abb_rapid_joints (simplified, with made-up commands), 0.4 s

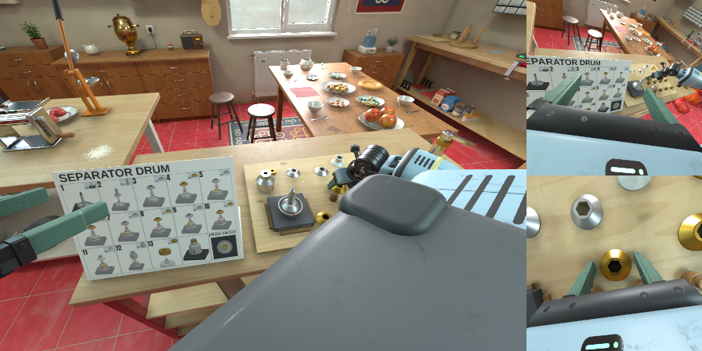R joints -19 65 23 105 -128 61 38, 361 -603 29, 37 -19 -91, -47 -88 0, 68. L joints 87 52 -55 138 65 -51 -141, 415 55 376, 49 -79 -38, -82 -57 12, 110. Torso joints 478. Base. Head -38 44. Camera 128 -51 583, 57 -44 -69, -62 -79 0
T_ROB_R: MoveAbsJ [-19.5,65.1,23.2,105.1,-128.2,60.6,37.5], v10, fine, tool0;
T_ROB_R: g_MoveTo 67.8;
T_ROB_L: MoveAbsJ [87.1,51.7,-55.4,138.0,64.7,-50.5,-141.0], v10, fine, tool0;
T_ROB_L: g_MoveTo 110.0;
Set_torso [478.1];
Set_base [0.0,0.0,0.0];
Set_head [-38.1,43.9];

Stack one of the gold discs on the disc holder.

T_ROB_R: MoveAbsJ [-19.4,65.1,23.0,105.0,-128.3,60.5,37.5], v10, fine, tool0;
T_ROB_R: g_MoveTo 48.8;
Set_base [0.1,0.0,0.0];
